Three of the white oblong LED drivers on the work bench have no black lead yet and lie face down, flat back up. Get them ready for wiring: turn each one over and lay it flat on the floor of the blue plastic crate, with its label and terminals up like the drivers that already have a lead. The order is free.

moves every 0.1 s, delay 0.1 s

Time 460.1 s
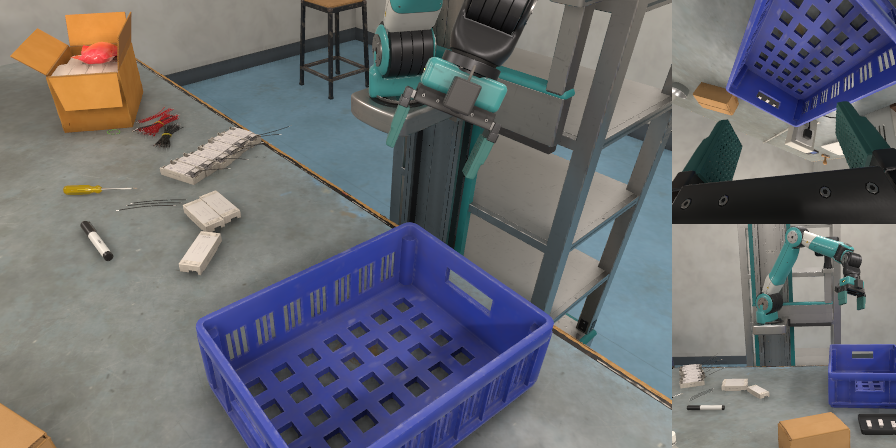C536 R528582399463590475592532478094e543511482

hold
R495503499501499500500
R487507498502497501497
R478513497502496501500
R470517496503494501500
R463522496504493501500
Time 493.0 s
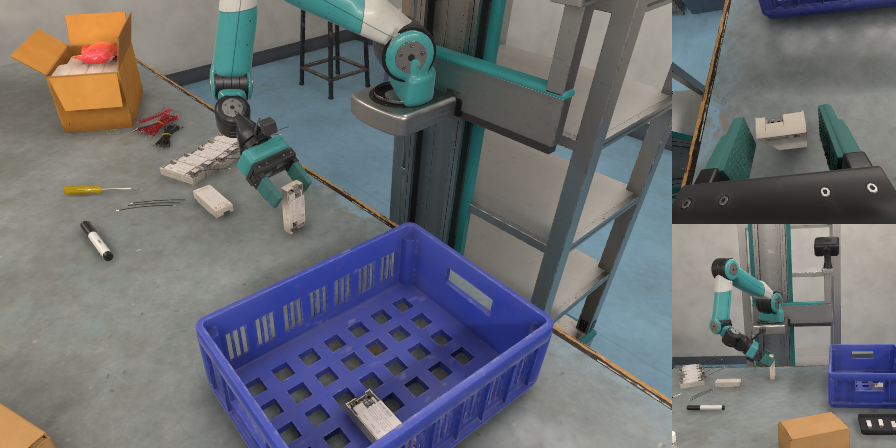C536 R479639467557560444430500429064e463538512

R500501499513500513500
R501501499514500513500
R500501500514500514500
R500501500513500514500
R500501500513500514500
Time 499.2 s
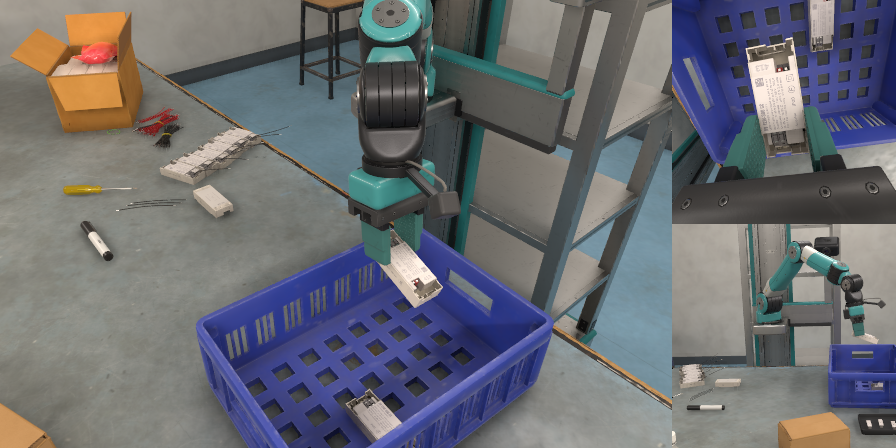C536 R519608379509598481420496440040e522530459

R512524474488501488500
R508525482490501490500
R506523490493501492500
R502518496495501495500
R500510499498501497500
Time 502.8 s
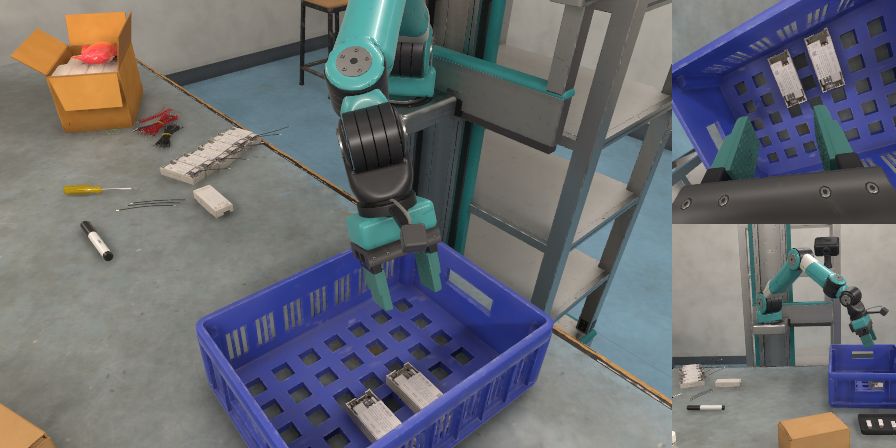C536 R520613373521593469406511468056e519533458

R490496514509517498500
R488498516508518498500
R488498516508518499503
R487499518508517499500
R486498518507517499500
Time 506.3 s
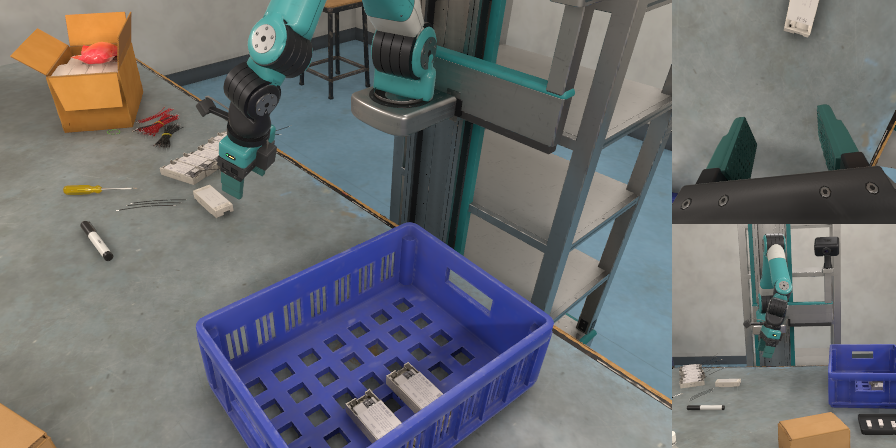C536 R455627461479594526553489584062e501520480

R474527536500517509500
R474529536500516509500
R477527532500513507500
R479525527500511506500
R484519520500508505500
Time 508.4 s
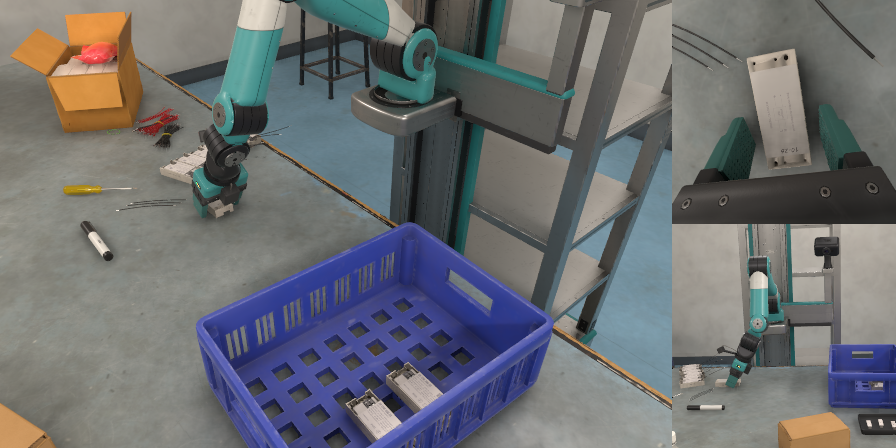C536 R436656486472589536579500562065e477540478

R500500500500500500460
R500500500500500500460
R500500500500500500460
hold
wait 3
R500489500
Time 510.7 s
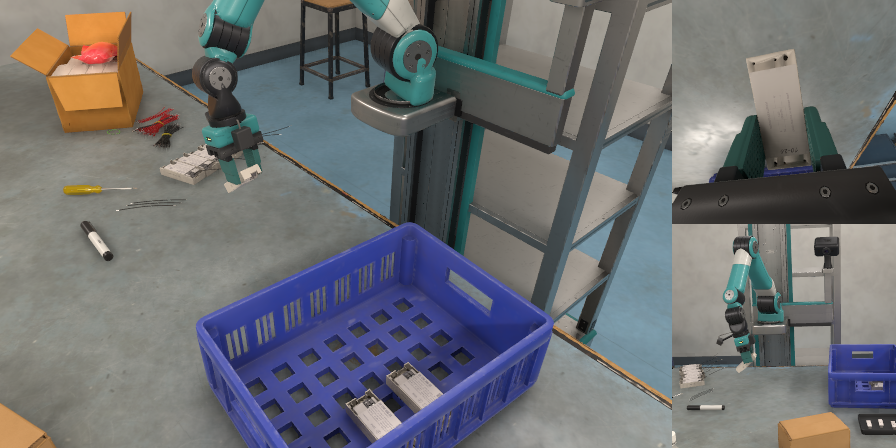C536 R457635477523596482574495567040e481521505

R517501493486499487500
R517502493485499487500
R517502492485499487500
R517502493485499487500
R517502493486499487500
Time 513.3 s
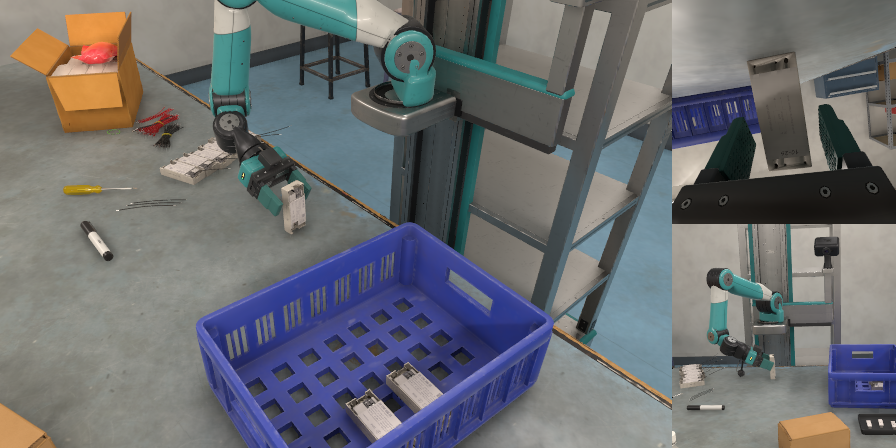C536 R479643467564545438570500572064e455551515

R500499500503500503500
R500500500506500507500
R501499499509500510500
R501499499511500511500
R501499499513500513500
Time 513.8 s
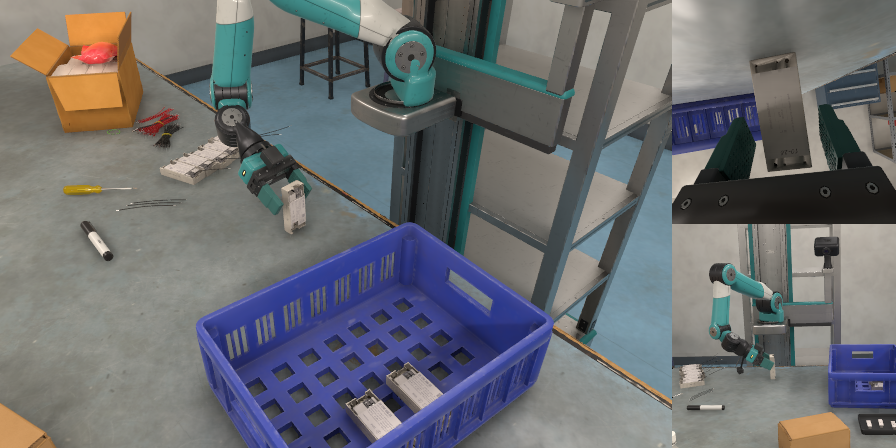C536 R479643467558558443570500572064e461542511

R500500500513500513500
R500499500513500513500
R500499500513500514500
R500499500513500514500
R500499500514500514500
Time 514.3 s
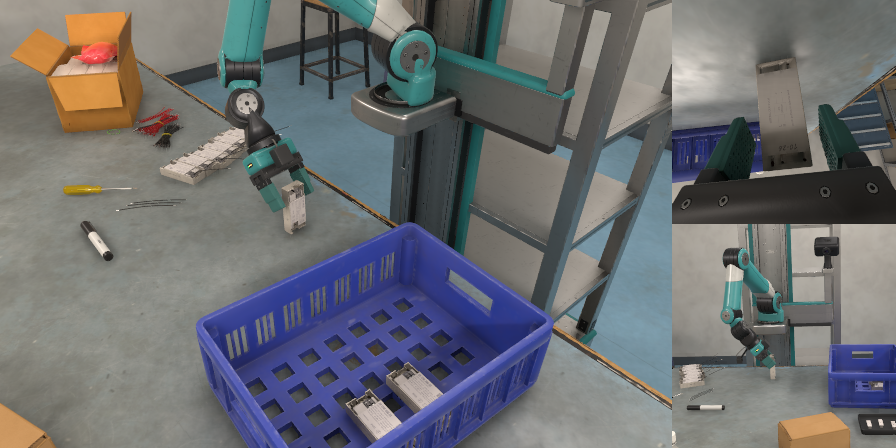C536 R479642467541582460570500572064e474528502

R500499500514500513500
R500499500514500514500
R499499500513500514500
R500499500513500514500
R500499500513500514500
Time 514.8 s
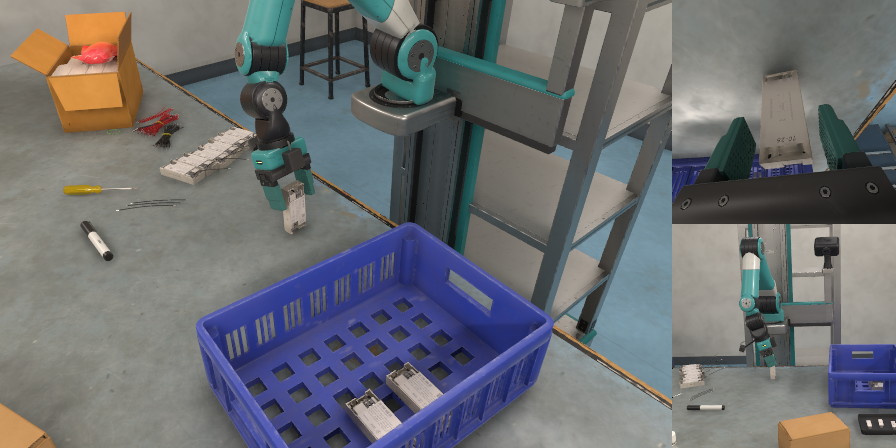C536 R479642467518597482570500571064e489520493

R500499500514500514500
R500499501514500513500
R500499501513500513500
R500499500513500514500
R500499500513500514500
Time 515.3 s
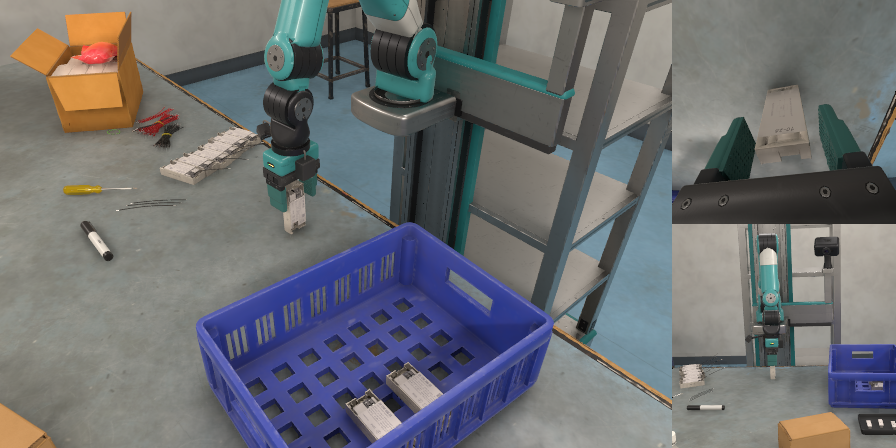C536 R479641467496600504570500571064e499518484

R500499500514500514500
R500499501514500514500
R500500500514500514500
R500499500514500514500
R500499500513500513500
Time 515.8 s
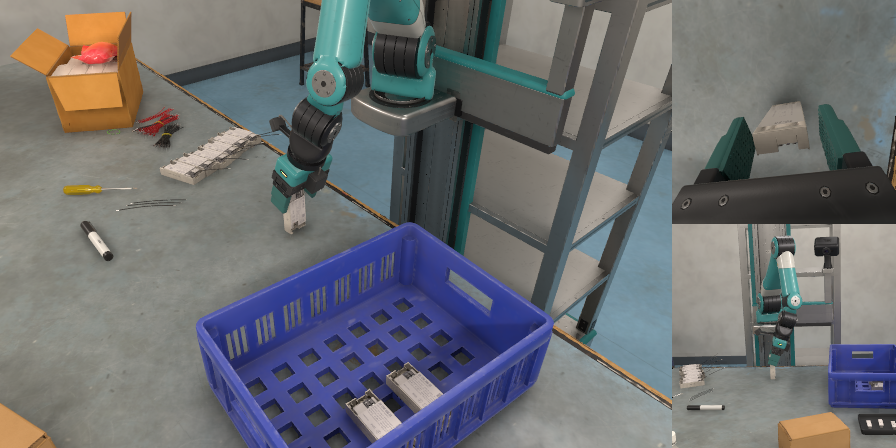C536 R478641468469590530570500571064e512524468

R500499500513499513500
R500499500514499514500
R500499499513500514500
R500499500513500514500
R501499500513500513500
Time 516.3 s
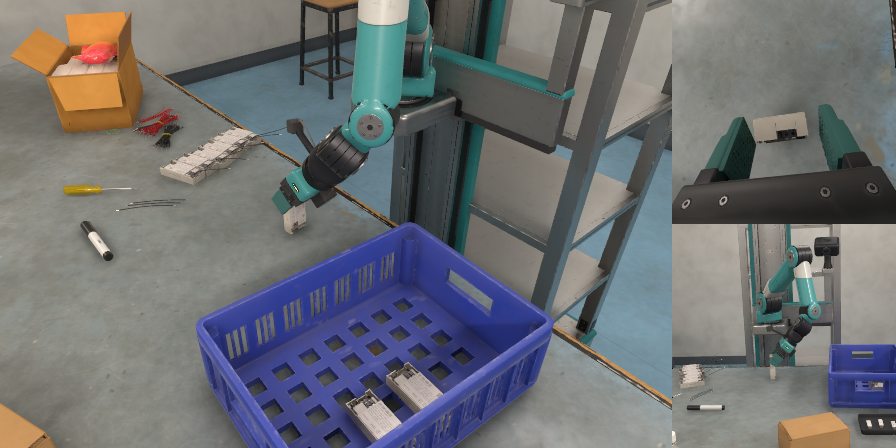C536 R478640467449570550570500572064e521536455

R501499499512500512500
R501500499510500511500
R501500500508500508500
R500500500506500506500
R500500500
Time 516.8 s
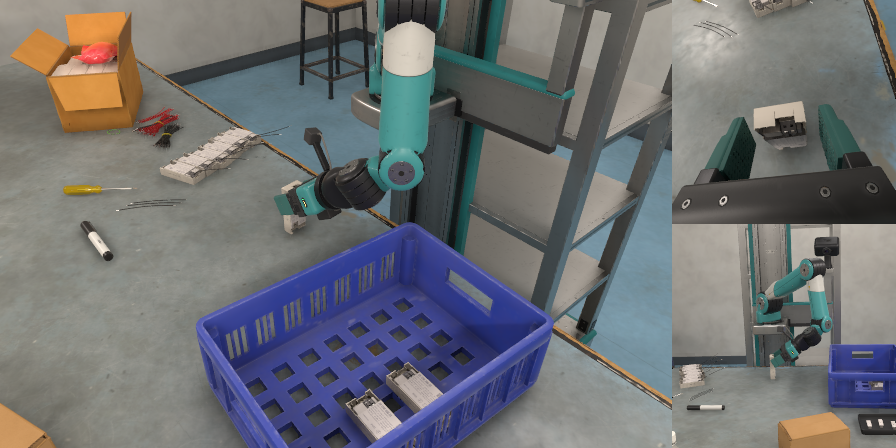C536 R479640467438549561570500571064e527547447

hold
hold
hold
R500500500501500500460
R500498499500500500460
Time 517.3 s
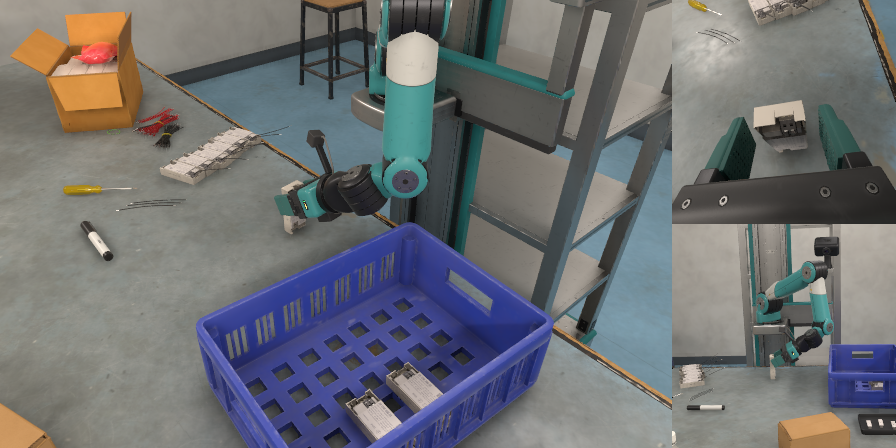C536 R479640467437546562570500571052e528548446

R502489496499500499460
R505478492497500498490
R510470485494500495490
R515464478491500493490
R519460472488501491500
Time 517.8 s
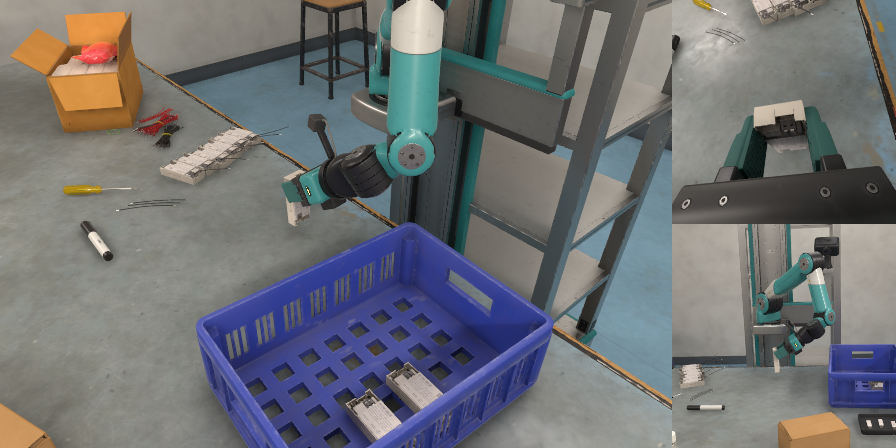C536 R483628461440555558570501572040e530534455

R521461468487501490500
R523465465486501489500
R526468461485501488500
R526475461485502488500
R527481459485502487500
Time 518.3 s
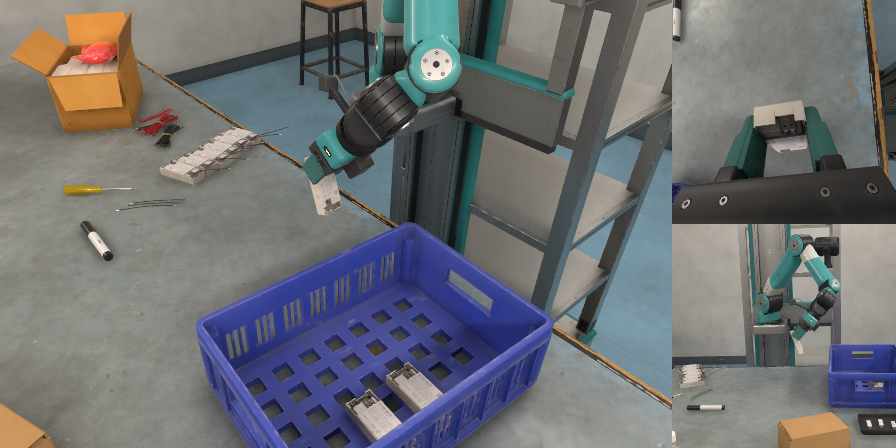C536 R496610442455579541572505569040e534518471

R527487457485501487500
R528490457485501487500
R529493456485502487500
R529496456485502487500
R529499455484502487500
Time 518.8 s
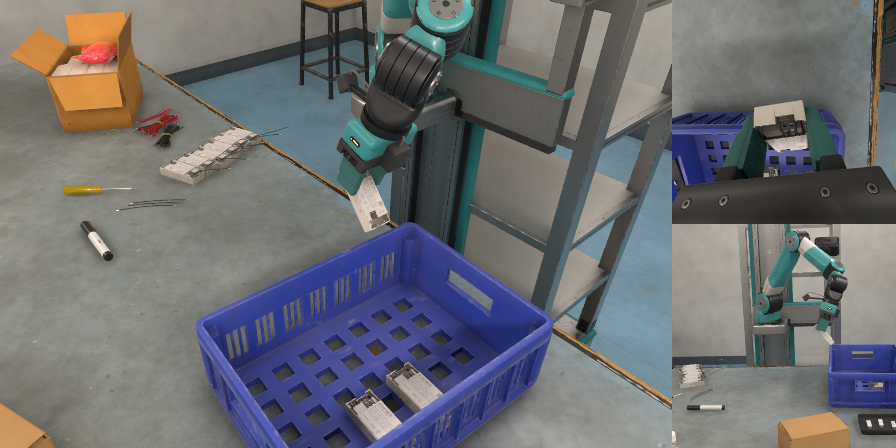C536 R511605419476595518575507566040e533516474

R529500455484502486500
R529502455485502486500
R529505457485502486500
R528507459485502486500
R526510460485502485500
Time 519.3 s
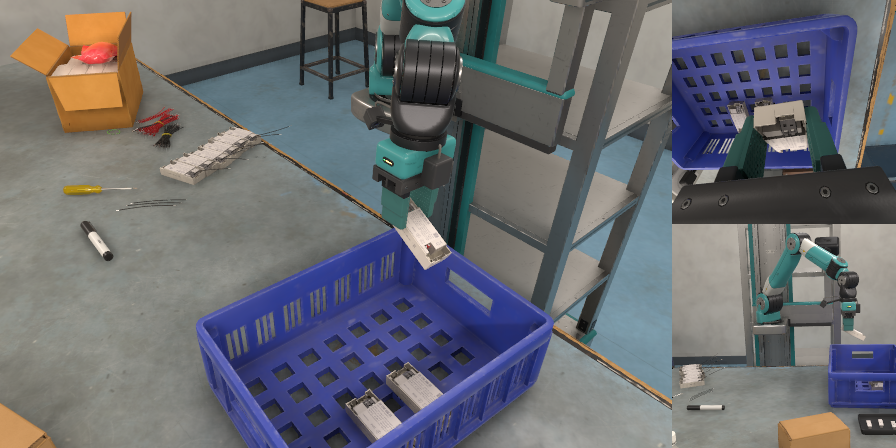C536 R526606396500600492579506562040e531519469

R525514462485502485500
R522518466486502486500
R518522472487502487500
R513524480489501489500
R508524488491501491500
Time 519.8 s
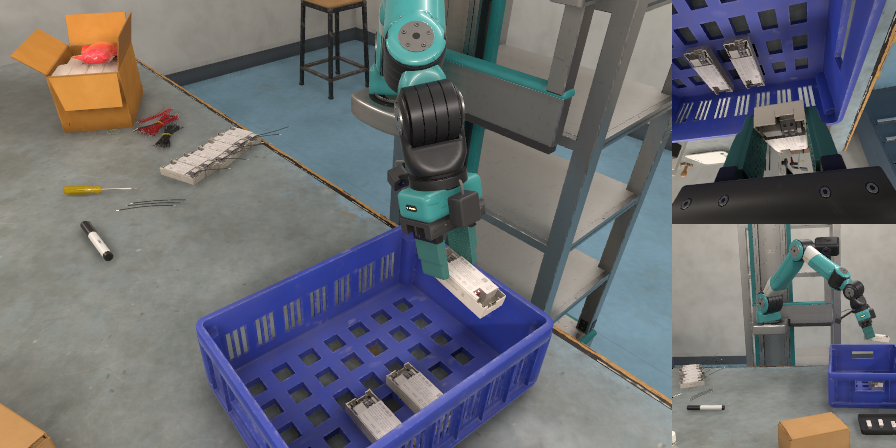C536 R537615380522592468581501559040e528527461

R504520494494501494500
R501513498496501496500
R500506500
hold
hold
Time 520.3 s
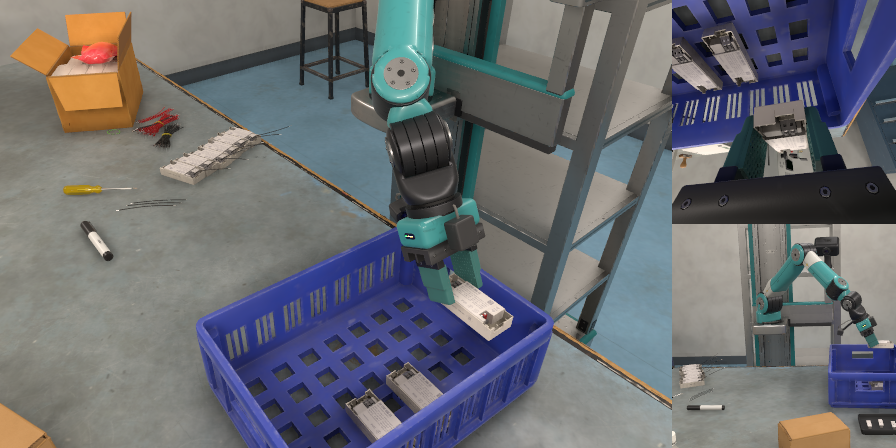C536 R538620379527589462581500558040e526529459

R500511500
R500523499
R500534500
R500538500
R500542500
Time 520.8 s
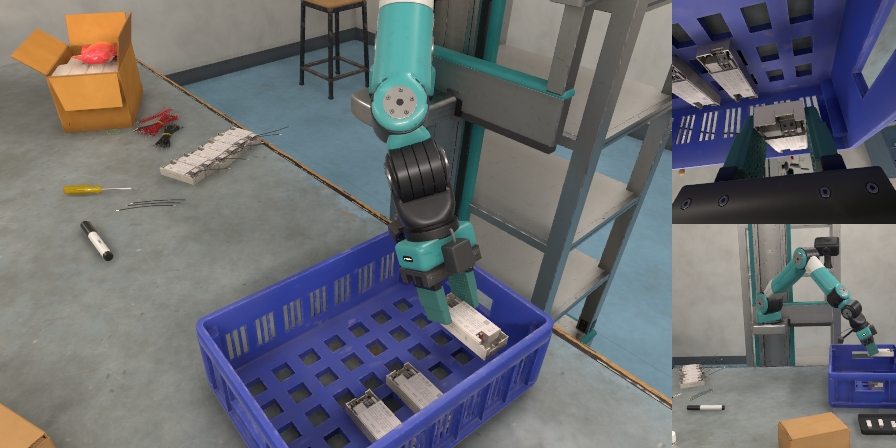C536 R538634378527589463581500558040e525536454

R500541500
R500537501
R500529501
R500521500
R500513500
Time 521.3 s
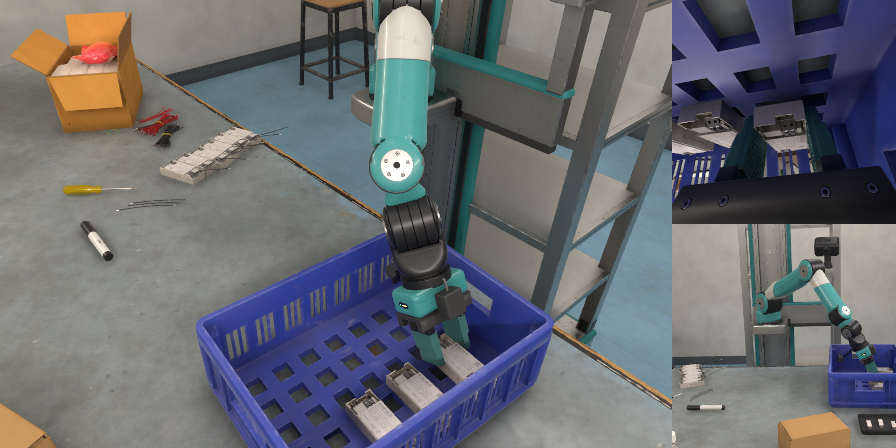C536 R538651379527589462581500558040e525547447

R500507500
R500502500500500500516
hold
hold
hold
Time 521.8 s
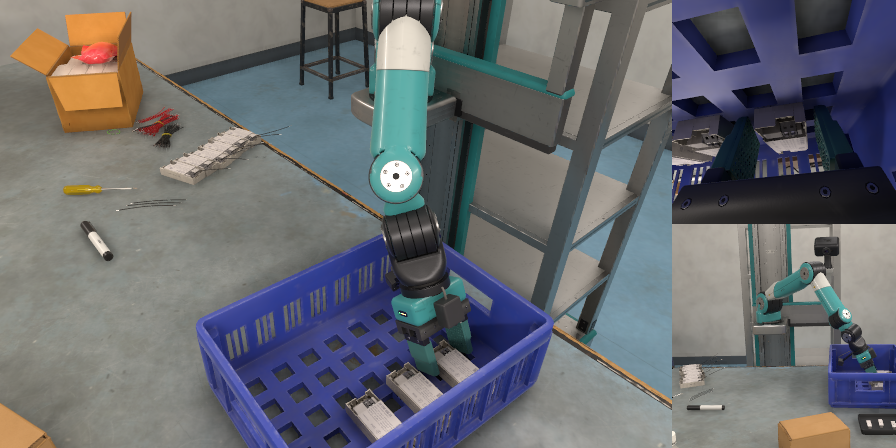C536 R538653379527589463581500558056e525549446

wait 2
R500488500
R500475501
R500462501
R500456501500500500505
R500450502
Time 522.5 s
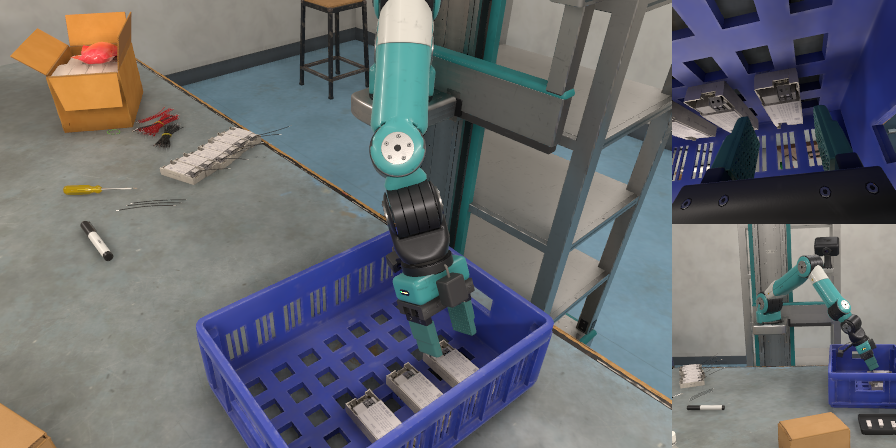C536 R538638379527589462581500558057e525539452

R500446504501500500512
R500446505
R500446507500500500512
R500454510
R500460512500500500513
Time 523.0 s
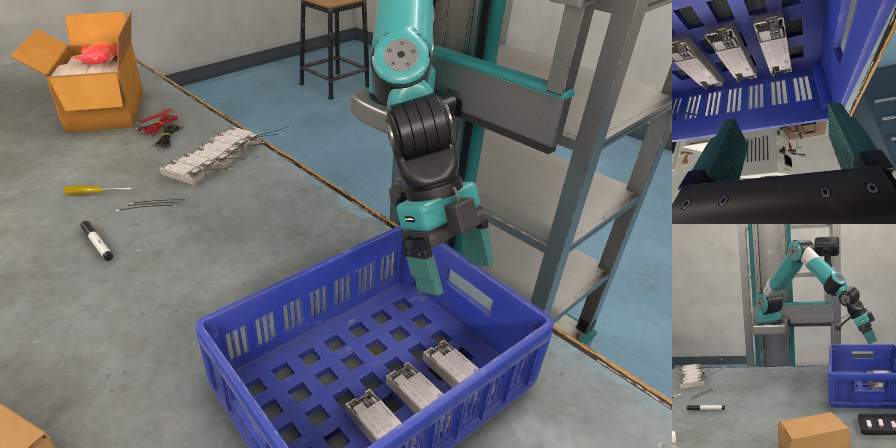C536 R538611382527589462582500558081e526523465

R500472513
R500482512
R500491508
hold
hold
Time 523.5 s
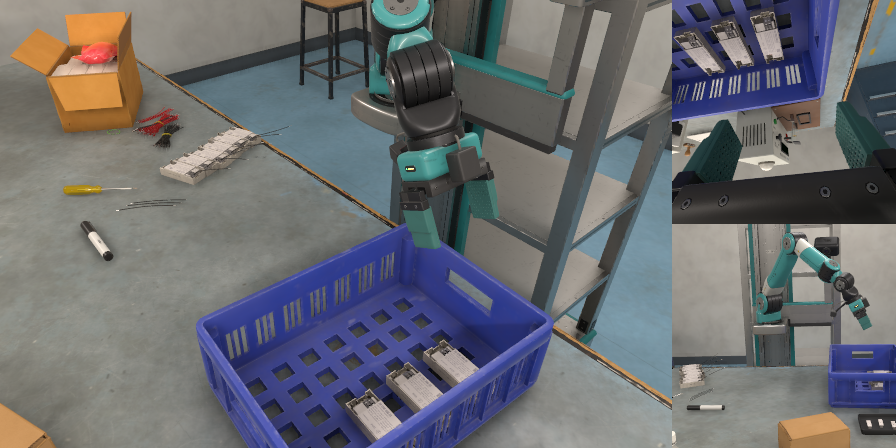C536 R538602387527589462582500558094e527517472

hold
hold
hold
hold
hold
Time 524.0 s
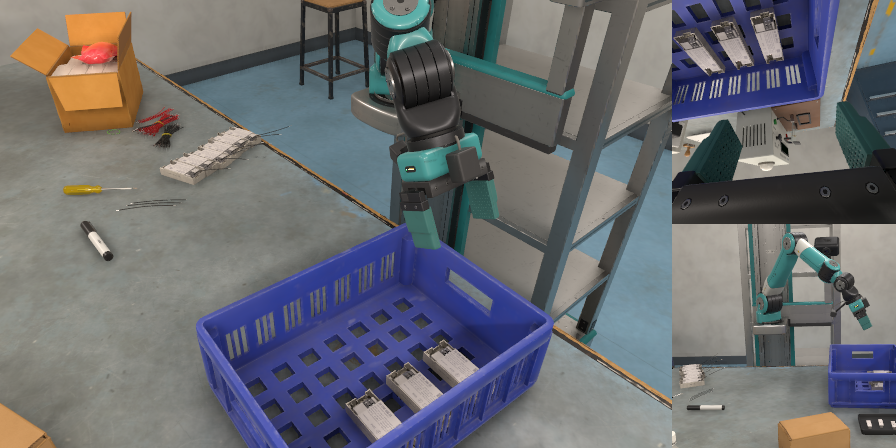C536 R538602387527589463582500558094e527518472

hold
hold
hold
hold
hold
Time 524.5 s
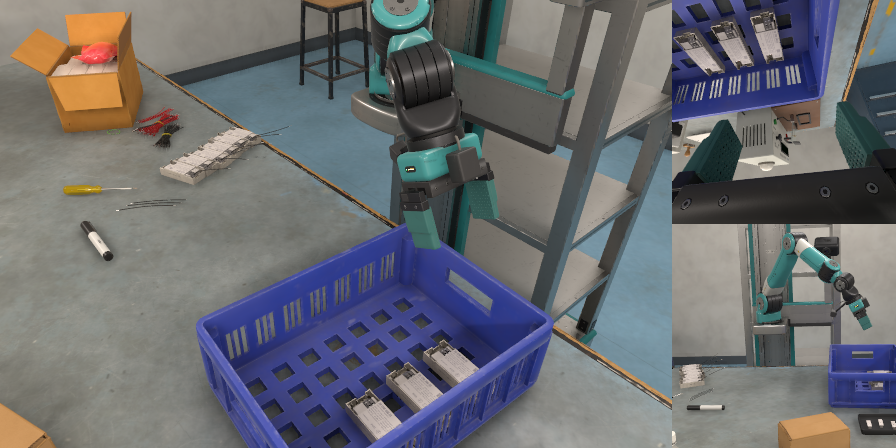C536 R538602387527589462582500558094e527518472

done
